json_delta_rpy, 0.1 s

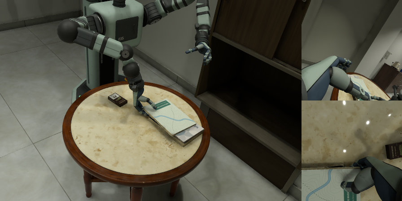R 563 -181 580, 72 49 -50, -41 -29 -87, 35, tips 13 15 104, 17 63 106, 3 61 105, -10 64 102. L 535 89 757, 10 -99 -13, -99 -9 -7, 81, tips 13 10 103, 18 -89 104, 3 -89 105, -11 -90 102. Camera 1216 -830 1340, -57 56 -61, 64 76 10

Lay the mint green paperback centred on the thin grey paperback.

{"right": {"position": {"x": -4.2, "y": -3.2, "z": 0.3}, "grip": 0.44, "middle": {"middle_x": 0.0, "middle_y": 1.2, "middle_z": 0.1}}}
